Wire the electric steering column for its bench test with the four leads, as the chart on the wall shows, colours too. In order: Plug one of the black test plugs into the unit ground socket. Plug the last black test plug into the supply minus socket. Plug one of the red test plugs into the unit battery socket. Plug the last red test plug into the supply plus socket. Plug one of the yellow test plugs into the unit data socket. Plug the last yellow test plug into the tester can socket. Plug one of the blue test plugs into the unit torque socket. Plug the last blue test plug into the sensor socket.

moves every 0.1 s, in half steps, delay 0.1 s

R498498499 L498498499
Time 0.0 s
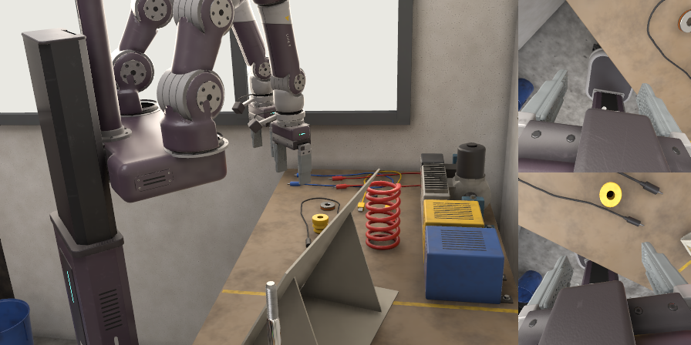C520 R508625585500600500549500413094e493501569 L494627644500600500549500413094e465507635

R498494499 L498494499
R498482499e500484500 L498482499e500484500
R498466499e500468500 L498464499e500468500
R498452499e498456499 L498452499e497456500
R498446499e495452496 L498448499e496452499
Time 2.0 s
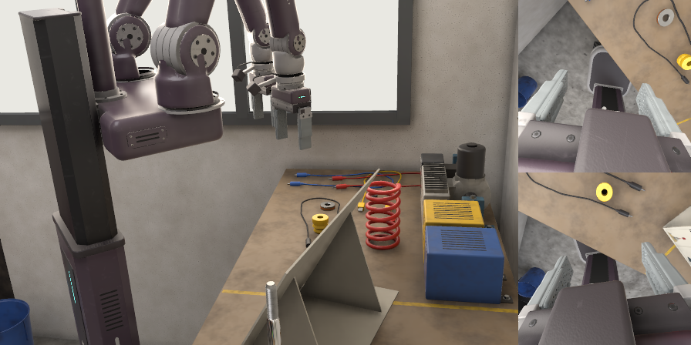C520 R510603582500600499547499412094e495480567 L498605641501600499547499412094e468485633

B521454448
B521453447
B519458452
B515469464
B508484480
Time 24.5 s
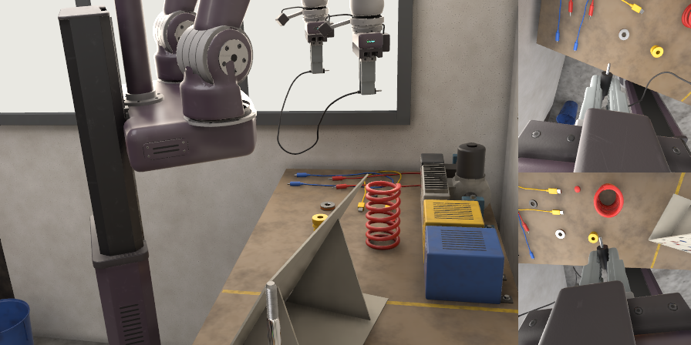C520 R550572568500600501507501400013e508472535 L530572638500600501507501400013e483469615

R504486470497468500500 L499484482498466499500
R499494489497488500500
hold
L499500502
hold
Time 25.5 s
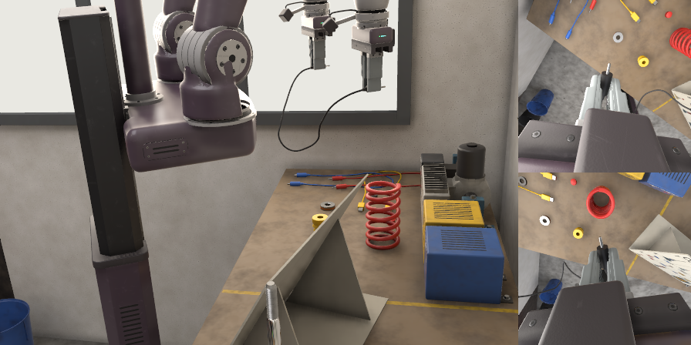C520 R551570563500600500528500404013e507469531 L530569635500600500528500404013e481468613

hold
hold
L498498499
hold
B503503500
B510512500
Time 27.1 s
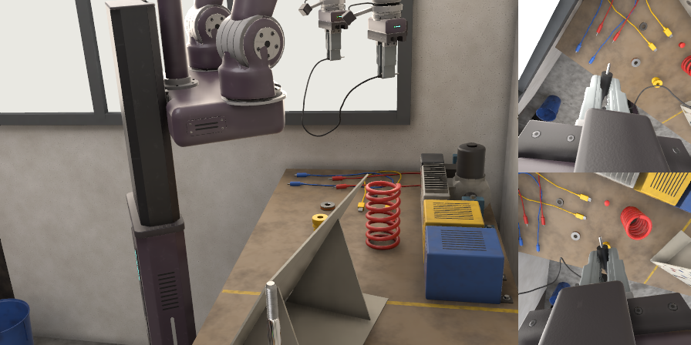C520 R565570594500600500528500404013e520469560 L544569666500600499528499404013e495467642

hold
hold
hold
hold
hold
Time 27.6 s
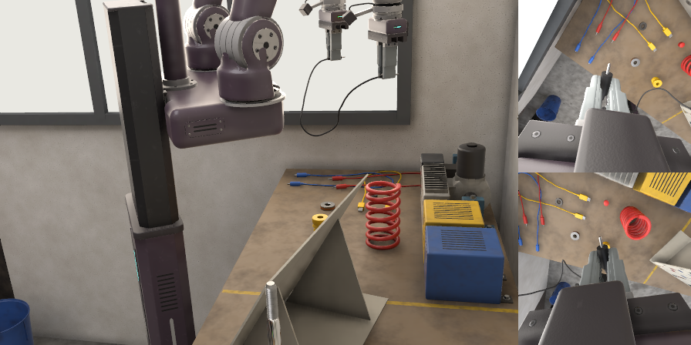C520 R566570593500600500528500404013e521469561 L545569666500600500528500404013e495468643

hold
hold
hold
hold
hold
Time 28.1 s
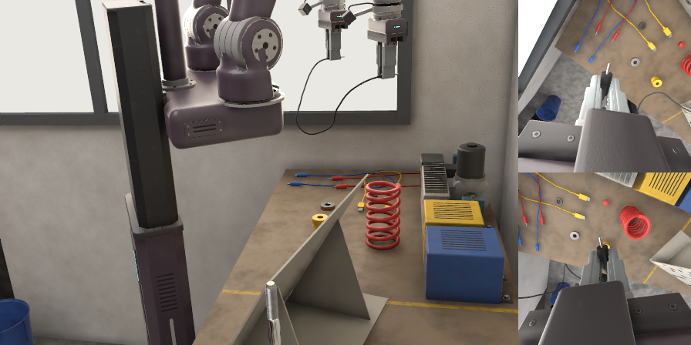C520 R565570593500600500528500404013e521469561 L544569665500600500528500404013e495468643

R497500498 L497498498
R497508498e500510500 L497508498e500510500
R497524498e500526500 L498524499e500528500
R498540499e502540501 L498540499e502540501
R500550500e505546504 L498548499e506544502
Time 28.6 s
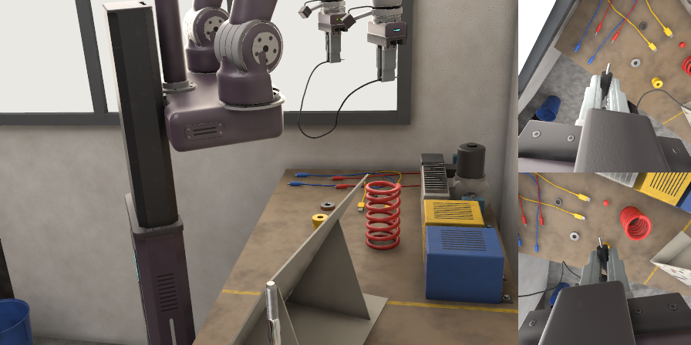C520 R565573593500600500528500404013e521472561 L544572665500600500528500404013e495470643

R498546499e503544502 L498546499e504542501
R497540498e500542500 L498540499e502542501
R497538498e500542500 L497538498e500542500
R498538499e500540500 L497538498e500542500
R498534499e498540499 L498534499e498540499
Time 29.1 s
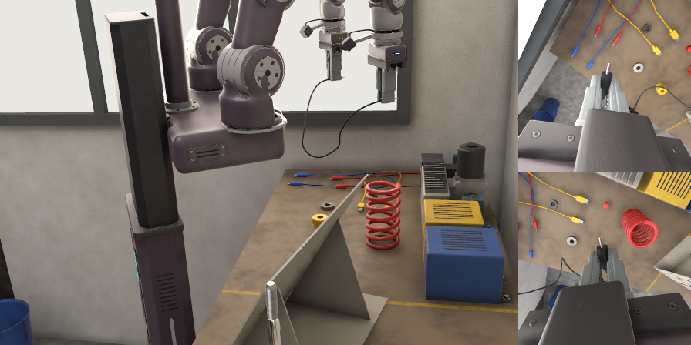C520 R565585593500600500528500404013e522484561 L544585665500600500528500404013e496482643

R498522499e495532496 L498520499e494532498
L498506499
hold
hold
hold
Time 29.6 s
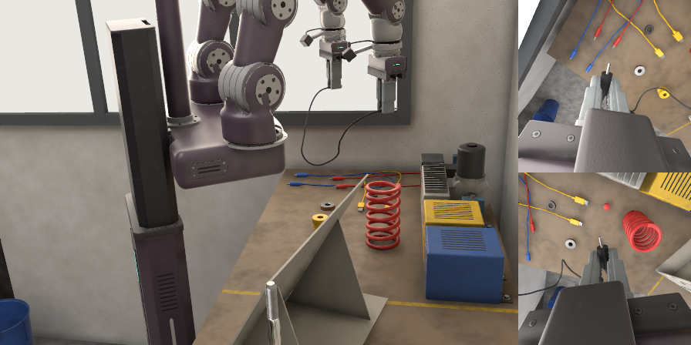C520 R565590593500600500528500404013e521490560 L544590665500600500528500404013e495488643

hold
hold
hold
R496496463500502500500
R496496428500504500500
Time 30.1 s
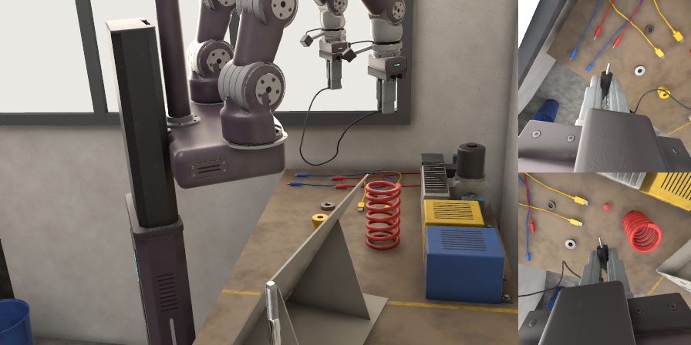C520 R565591593500600500528500404013e521490561 L544590665500600500528500404013e495488643

R497494405500506500500 L498498496
R495494394498508499500
R493494387497508500500
R495494388497508500500
R496494389497508500500
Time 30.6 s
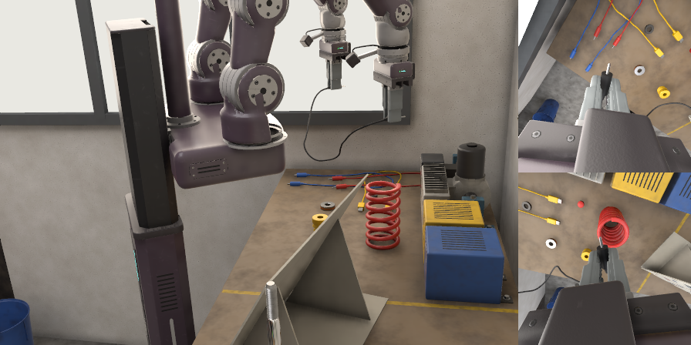C520 R564589568500600501523501403013e516485548 L544590665500600500528500404013e495488643

R495494388497508500500 L497498495
R495494388497508500500 L495498471500502500500
R493494390497508500500 L496496441
R492494391496508499500 L495494414500504500500
R493494397496506499500 L492494398500506500500
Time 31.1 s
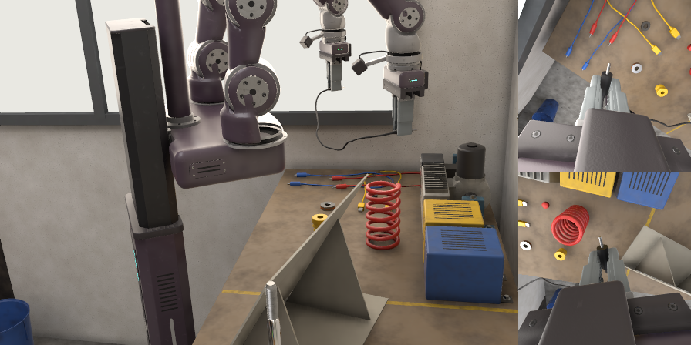C520 R563588539500600502515502401013e512483537 L544590659500600500527500404013e494487640

R496496422497504500500 L491496393498506499500
R497496449497504500500 L492496391497506500500
R496498476 L491496396497506500500
R498498493 L491496393497506500500
L491496393497506500500
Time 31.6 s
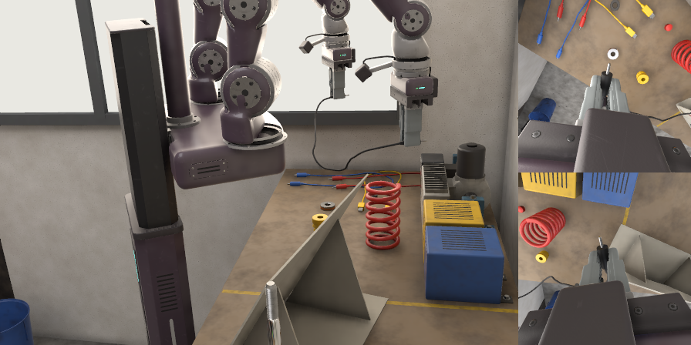C520 R562587521500600500511500401013e512483532 L542589630500600501522501402013e490485628

L492494391497506500500
L491494393497506500500
L491496393497506500500
L494496393497504500500
L494496393497504500500
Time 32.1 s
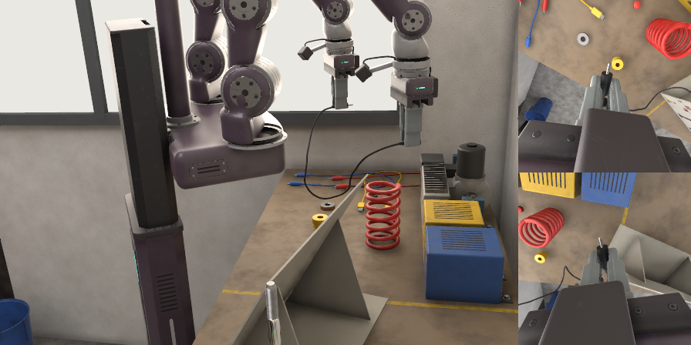C520 R562587521500600500511500401013e512483532 L540588601500600501517501401013e490486618

L491496393497506500500
L493496397497506500500
R499504502 L496502412497506500500
R499514502 L498510435
R500528503500502500500 L507524457497504500500
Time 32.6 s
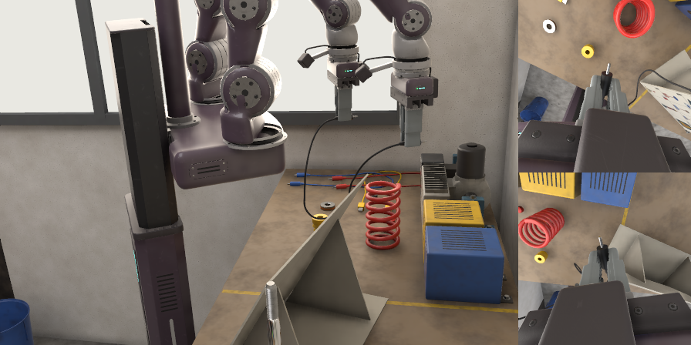C520 R562588521500600500511500401013e512483532 L538588573500600501512501401013e493489605

R503544502500504500500 L513538477497506500500
R507566503500506500500 L521558493498506499500
R510586503501506498500 L527574501498506499500
R509594502500506497500 L530582504498508499500
R509590502498508499500 L530578504498506499500
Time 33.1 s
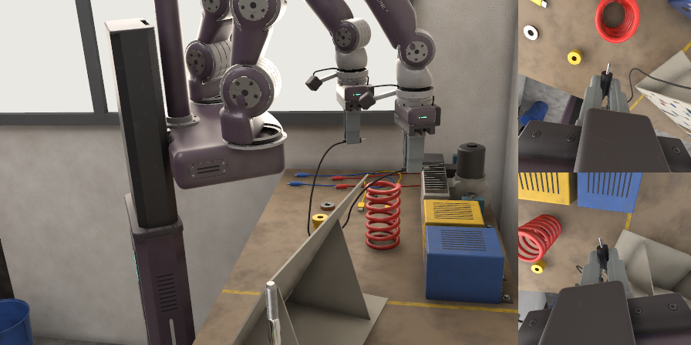C520 R564604521499600501507501400013e524490529 L543601566499600500507500400013e502498598

R506576502 L523568506498506499500
R503558502500504497500 L518552507
R499530502 L507528503500502497500
R496508502 L500508503
R496498502
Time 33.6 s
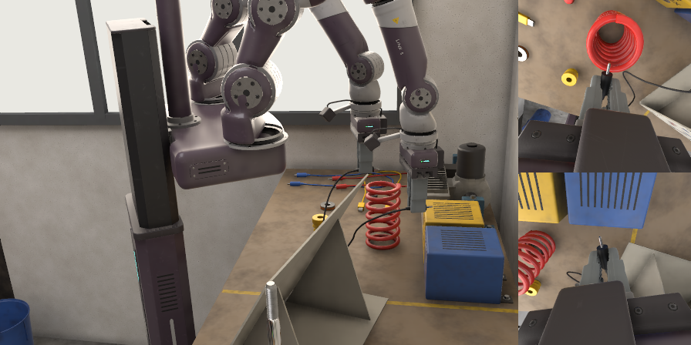C520 R566622521500600500502500400013e537501527 L549617567499600500502500400013e511508594

hold
hold
hold
R499498504 L500498503
L499498504
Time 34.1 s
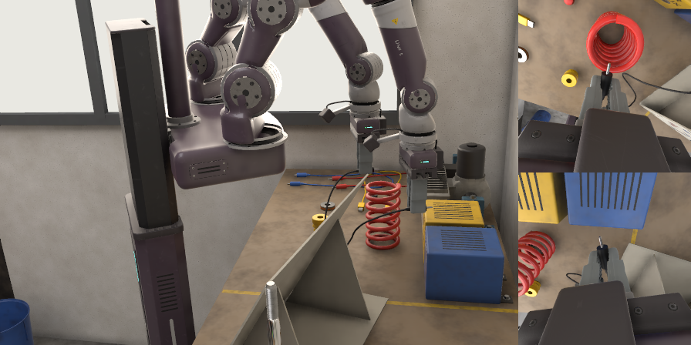C520 R566622522500600500502500400013e537501527 L549617567500600500502500400013e511508594

R499498504
hold
hold
R493508499500504500500 L517498521500506500500
R487520497500508500500 L535498543500512500500
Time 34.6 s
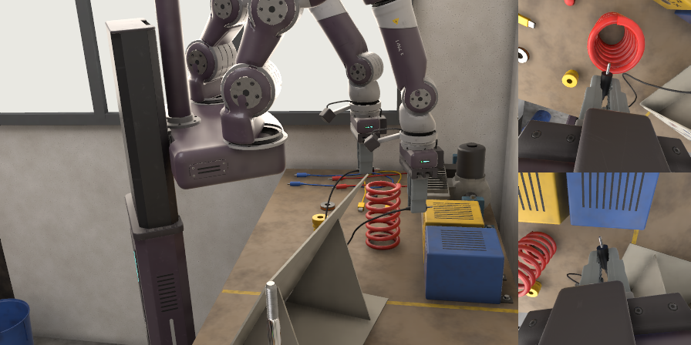C520 R566622522500600500502500400013e538501528 L549617568500600500502500400013e511508594

R485528496500510500500 L549500557500514500500
R484532495500512500500 L557502566501516498500
R481538495498514499500 L559514570501518498500
R479542494498514499500 L556530565500518497500
R478544493500514497500 L548552556500514497500
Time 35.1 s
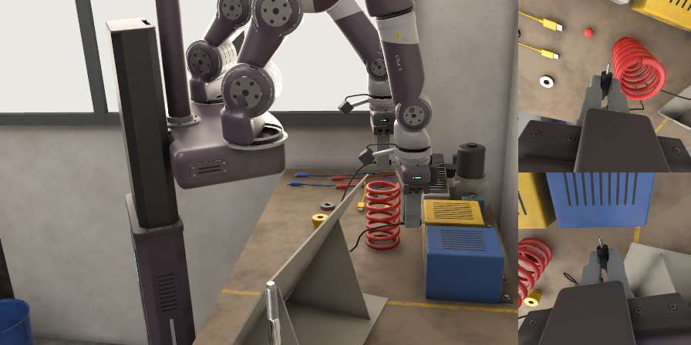C520 R563631521500600500492500400013e542507525 L563618582500600500488500401013e519511602

R479542494501514498500 L538568546501512498500
R482536493500514500500 L528580535501510498500
R484530495498512499500 L520582526500506497500
R484526498498508499500 L514570521500504497500
R487520497500506500500 L508552516500504497500
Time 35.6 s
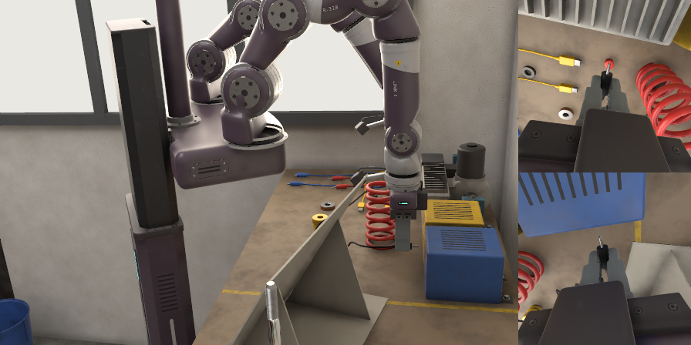C520 R558642519501600500479500402013e546516522 L574637594500600500478500402013e530527607

R491510498 L504530508
hold
L497498500
hold
R499498502
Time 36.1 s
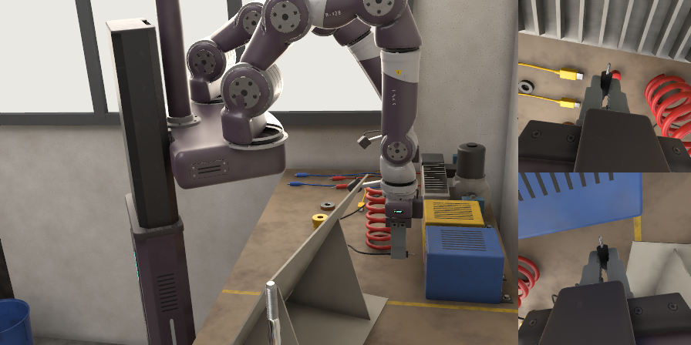C520 R557645518500600500477500403013e547518521 L575645596501600499476500403013e533533608

hold
R504502514 L499502489
R513508536 L500510464
R517518549 L500520452
R518526551501502498500 L500528452
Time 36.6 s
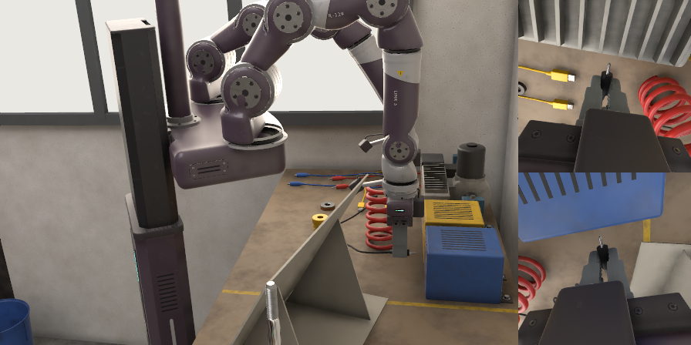C520 R559647523500600500477500403013e549519524 L576646591501600500476500403013e533535606

R521524537 L503526464
R519516521 L507516478
R518506509 L512508489
R517500501 L514502496
R518498497 L518498497
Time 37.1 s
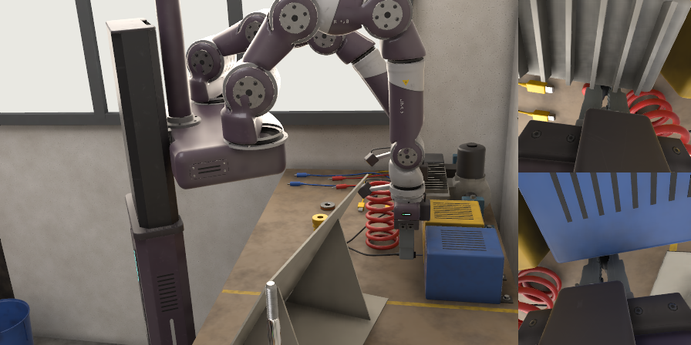C520 R564652530501600500476501403013e551526531 L578652583501600500476500403013e533543600

R519498495 L521498496
R525498494498500499500 L531498494
R531498494 L540498491
R529498495 L543498491
R525498497
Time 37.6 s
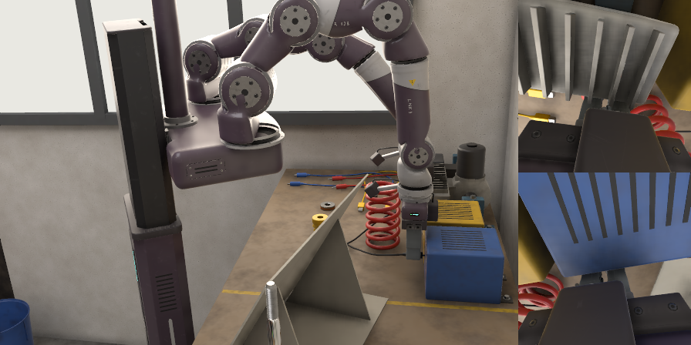C520 R567652529499600500476500403013e553527530 L581652583499600500476500403013e535547600

L524498496499500494500
hold
hold
hold
R511498499 L514498498
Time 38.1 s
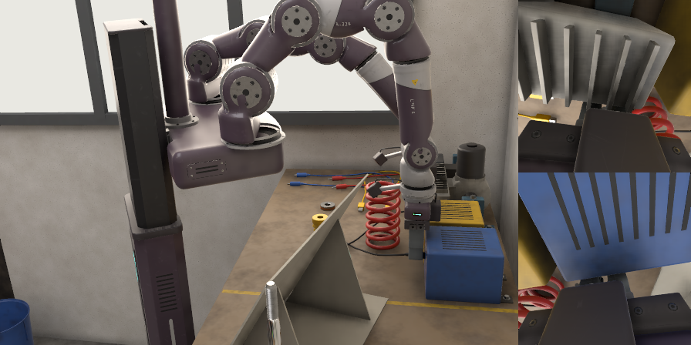C520 R568652528499600500476500403013e554527530 L582652582498600501476500403013e535549600

R507498501 L507498498
R504498501 L500498500
R499498502 L496498502
hold
hold
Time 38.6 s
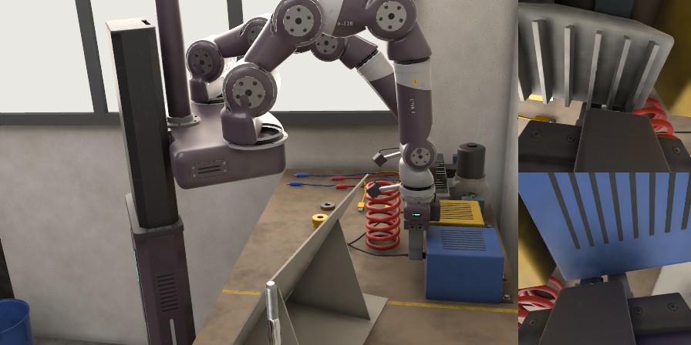C520 R568652528500600500476500403013e553526530 L582652582500600500476500403013e535547600

L496498502
hold
R499498502498500499531 L496498502500500500526
hold
hold
hold
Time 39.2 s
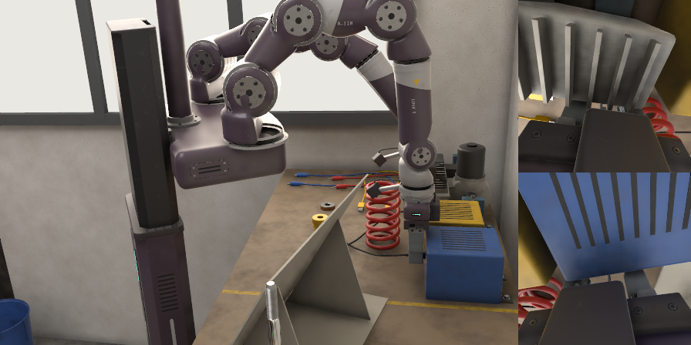C520 R568652528501600499476500403044e553526530 L582652583500600500476500403039e534546600

hold
L497498500
R499490502 L496482502
R499474502 L495454503
R493460502 L482432506500498497500
R486450504 L458424515500494500500
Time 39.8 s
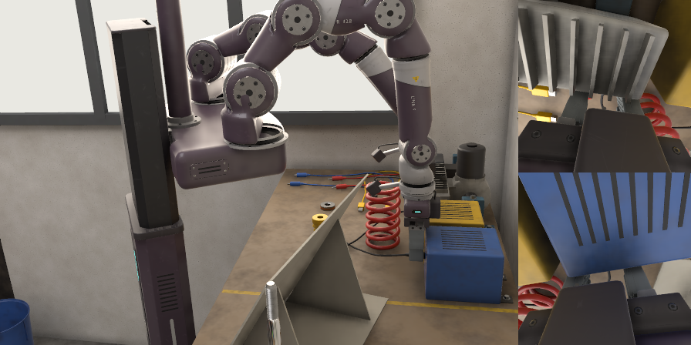C520 R568650528501600499476500403044e552524530 L581647583500600500476500403039e534542601

R477446507 L448440536500472500500
R468448511 L456470567500436500500
R469452516 L466494588500412503500
R477448525 L469504593500402503500
R485446532502500501500 L470506592502400501500
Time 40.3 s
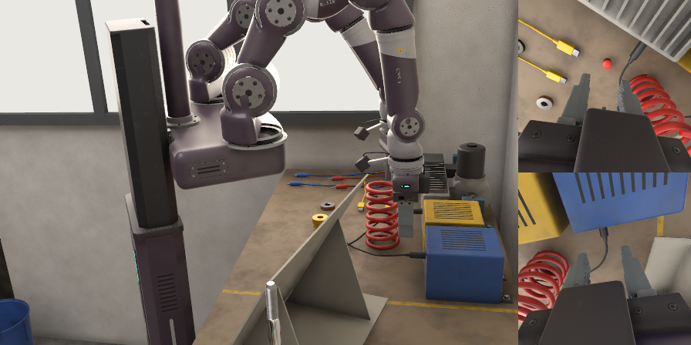C520 R562636531501600499476500403044e544511532 L571636596501600500519500402039e529524608

R493444538 L469504593502398501500
R498448544 L470504592500400500500
R499456553 L470506592500402500500
R499466558 L472506593502400501500
R500476564 L473506591502400501500
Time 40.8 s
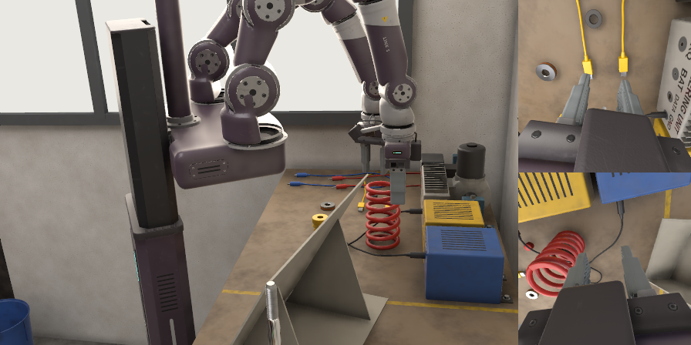C520 R561622541501600499476500403044e534500540 L564638621500600500591500458039e528521623

R502484568 L472506593502398501500
R501490570502500501500 L470506592503400500500
R501494570 L472504590503402500500
R501498570 L472504593503400500500
R502500568 L472506593502400501500
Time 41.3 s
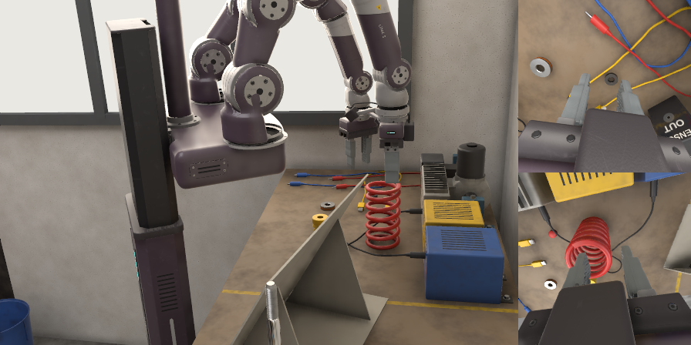C520 R562619559501600499476499403044e531498550 L557640646500600500587500549039e526520640

R498500563 L472506590500402500500
R500498554 L474506587503406500500
R499498543 L477504577503416500500
R499500527502500501500 L483502553502442501500
L491500524502474501500
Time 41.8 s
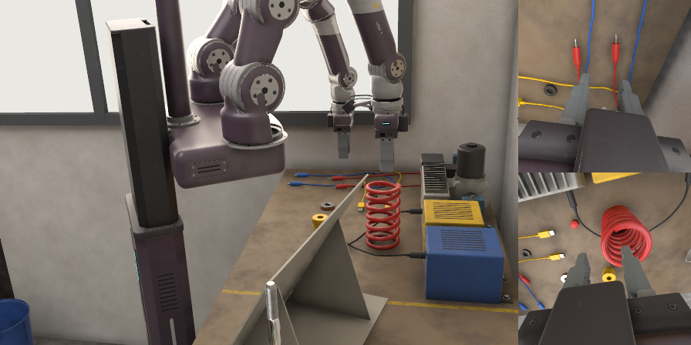C520 R562618575501600499476499403044e531500559 L550641670500600499516501599039e521522656

R500500500
L500498497503500500500
hold
hold
hold
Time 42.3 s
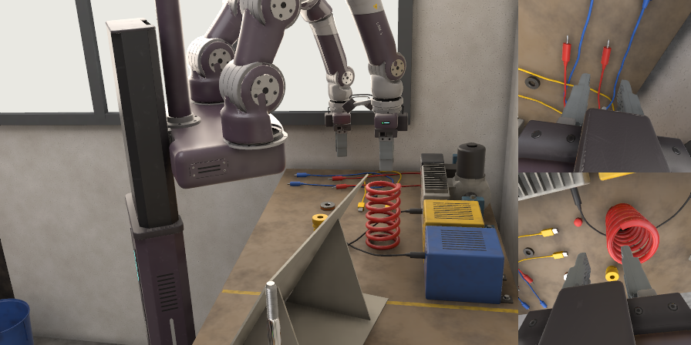C520 R562619576500600500476500403044e531501560 L549642673500600500504500600039e521522658

hold
R497498498 L497498498
hold
hold
hold
R497520495
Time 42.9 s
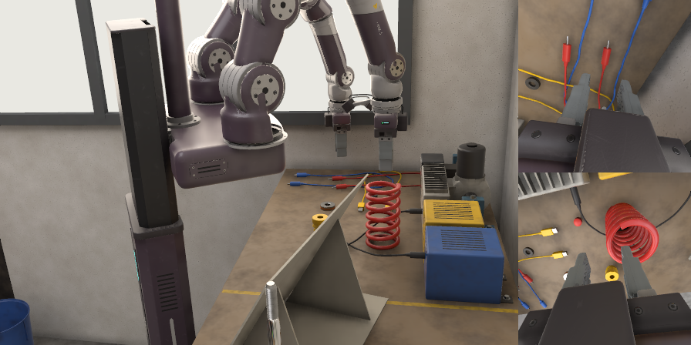C520 R562619576500600500476500403044e531501560 L549642672500600500504500600039e521522658

R493540489
R493546489
R495542493
R498540496501498498500
R498538499
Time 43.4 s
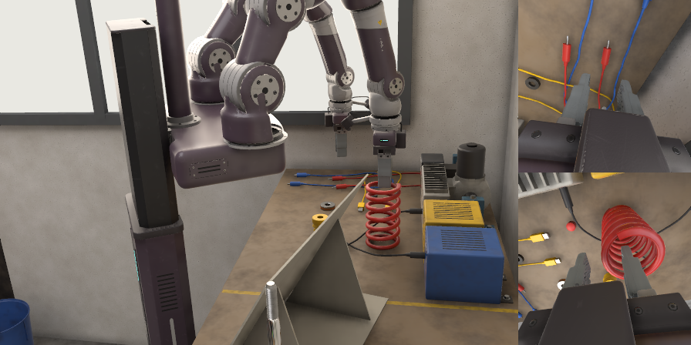C520 R561629574500600500476499403044e536507562 L549642673500600500504500600039e521522658

R497538498
R498534499
R498520499
hold
hold
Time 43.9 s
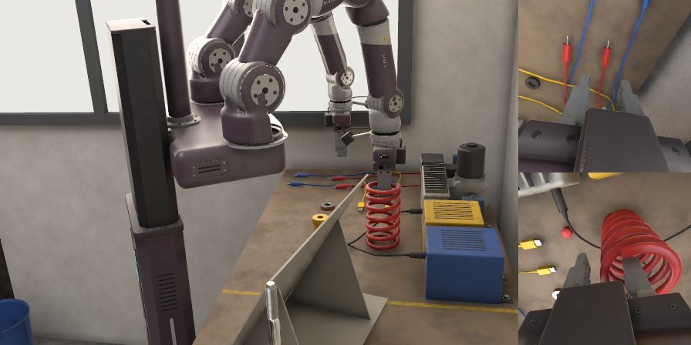C520 R561638574500600500476500403044e541514564 L549642673500600500504500600039e521522658

hold
R498498499500500500463
hold
hold
hold
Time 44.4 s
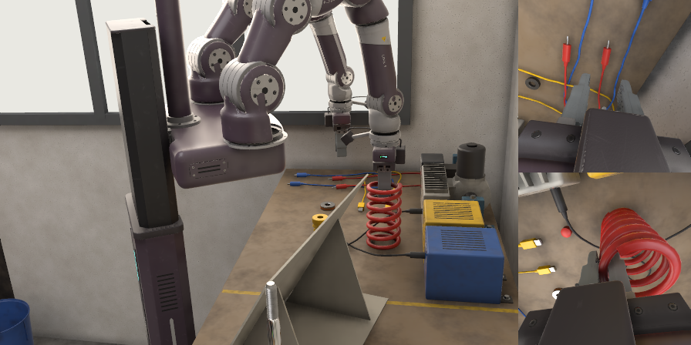C520 R561637574500600500476500403015e541514564 L549642672500600500504500600039e521522658

hold
hold
R487496497
R472492493
R456492491
R455492489
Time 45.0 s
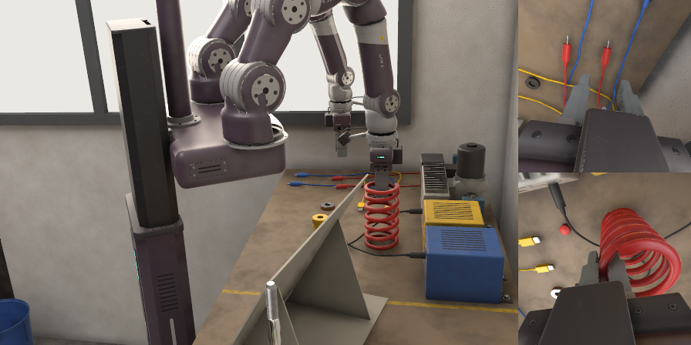C520 R558637574501600500477500403015e539513564 L549642673500600500504500600039e521522658

R465496490
R479500494499500502500
R490500497
R494498498
hold
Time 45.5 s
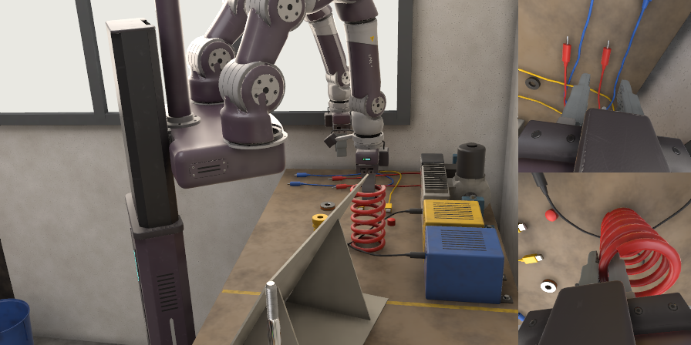C520 R551637572501600500477500403015e537512564 L549642673500600500504500600039e521522658

hold
R496498499502502501529
hold
hold
hold
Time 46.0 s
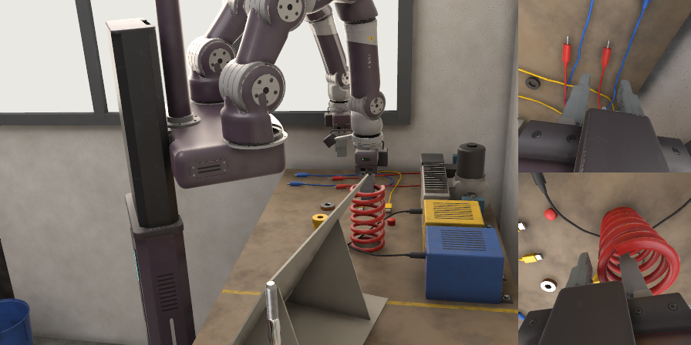C520 R551637572500600501476501403044e537512564 L549642672500600500504500600039e521522658

hold
hold
hold
R498488499
R498476499
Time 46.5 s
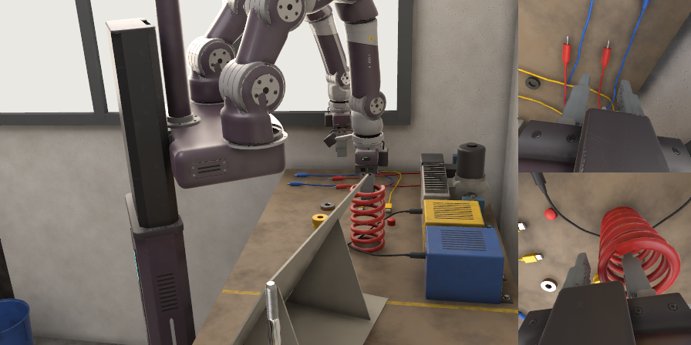C520 R551637572500600501476501403044e537512564 L549642673500600500504500600039e521522658

R498454499
R497438498
R497438498
R498450499
R500470500
